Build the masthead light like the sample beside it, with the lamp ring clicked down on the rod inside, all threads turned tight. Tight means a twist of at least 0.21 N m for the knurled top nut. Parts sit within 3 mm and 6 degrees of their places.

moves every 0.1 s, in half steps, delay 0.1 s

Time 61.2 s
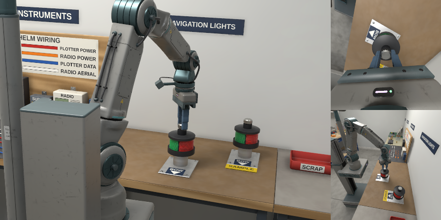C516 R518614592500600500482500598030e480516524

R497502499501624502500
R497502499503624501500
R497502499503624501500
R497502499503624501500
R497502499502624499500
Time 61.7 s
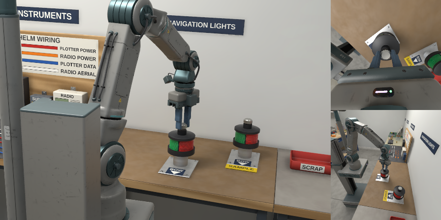C516 R518614592500600500577500563030e477516525

R498502501500622500500e496500502
R498502501500606500500
R498502501502584499500
R498502501502548499500
R498502501500520500500
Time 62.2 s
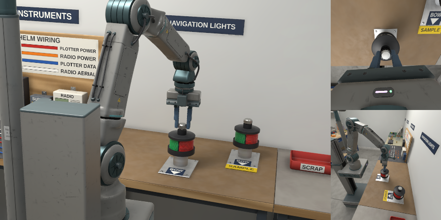C516 R518614592500600500597500475030e476516526

hold
hold
R498502501500500500511
hold
hold
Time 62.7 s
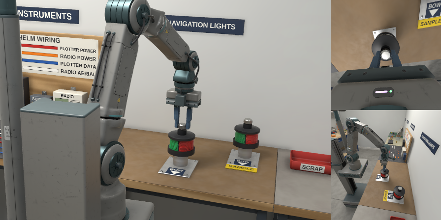C516 R517615592500600500594500466038e476516526

hold
R502500499500494500500
R500500500500472500500
R500500500500444500500
R500500500500414500500
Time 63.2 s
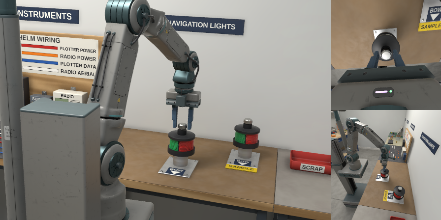C516 R517615592500600500598500478041e476516526

R500498500500394500500
R500498500500384500500
R500500500499382498500
R500500500499380498500
R500500500498380501500
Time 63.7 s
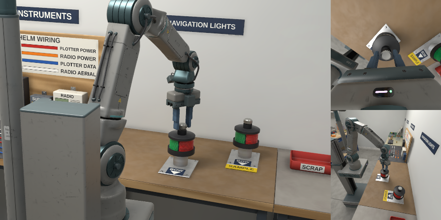C516 R517615592500600500575500566041e477516525

R500498500498380501500
R502500499498382501500
R500500500500382500500
R500500500500382500500e513500490
R500500500499380498500
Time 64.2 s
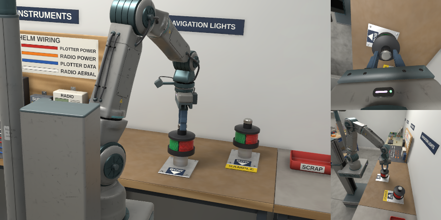C516 R517615592500600500482500598041e479516524

R499500498499380498500
R500500500498380501500
R500498500498382501500
R500500500498382501500
R500500500500382500500
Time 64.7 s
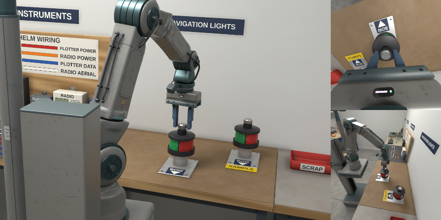C516 R517614592500600500406500534041e482516522

R500500500500380500500
R500498500500380500500
R500498500499382498500
R500498500499382498500e517502490
R500500500500380500500
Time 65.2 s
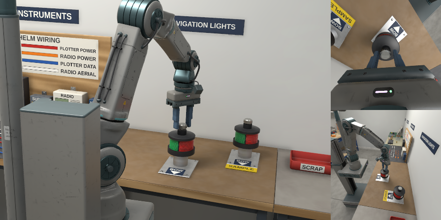C516 R517614592500600500423500436041e484516521

R502500499500380500500
R500500500500382500500
R498500501499382498500
R500500500500382500500
R500500500500384500500
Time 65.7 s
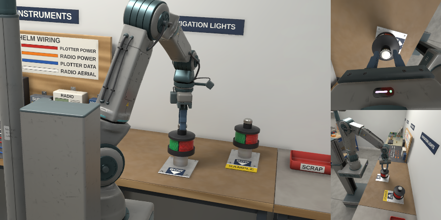C516 R517614592500600500516500401041e488517519

R500500500500400500500
R500500500499420498500
R500500500500454500500
R500500500500482500460
hold
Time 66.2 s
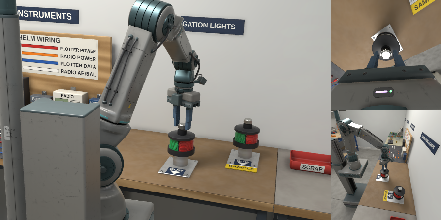C516 R517614592500600500574500433041e491518517

hold
hold
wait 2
R500500500500528500500
R500500500500558500500
R500500500500588500500
